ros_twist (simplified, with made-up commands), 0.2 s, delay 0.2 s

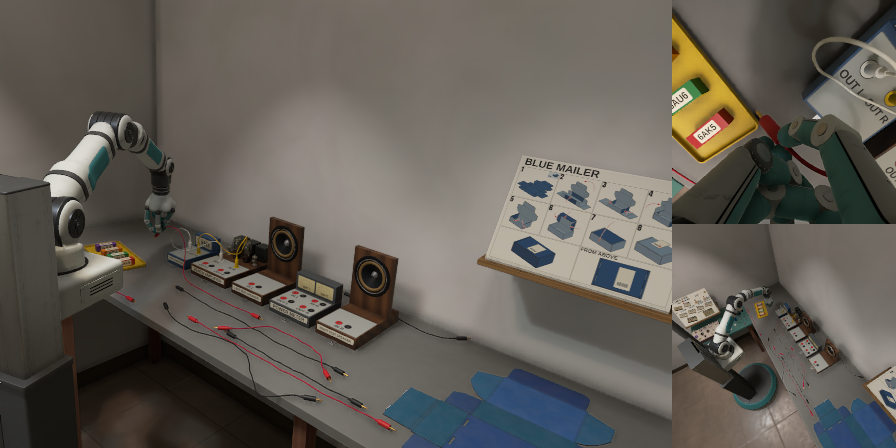R 739 225 135, 9 9 -99, -45 -88 -12, 22, tips 0 23 110, 7 -4 143, -16 -18 81, -7 6 143, -16 -5 147. Base. Camera -771 -934 787, 91 29 -30, 33 -94 9

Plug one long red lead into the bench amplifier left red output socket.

twist: {linear: {x: 0.002, y: -0.211, z: 0.069}, angular: {x: -0.64, y: -0.09, z: 0.09}}
gripper: {position: 0.019}
thumb: {thumb_x: 0.000, thumb_y: 0.000, thumb_z: 0.000}
index: {index_x: 0.000, index_y: 0.000, index_z: 0.000}
middle: {middle_x: 0.000, middle_y: 0.000, middle_z: 0.000}
ring: {ring_x: 0.000, ring_y: 0.000, ring_z: 0.000}
little: {little_x: 0.000, little_y: 0.000, little_z: 0.000}
cmd_vel: {linear: {x: 0.000, y: 0.000}, angular: {z: 0.00}}
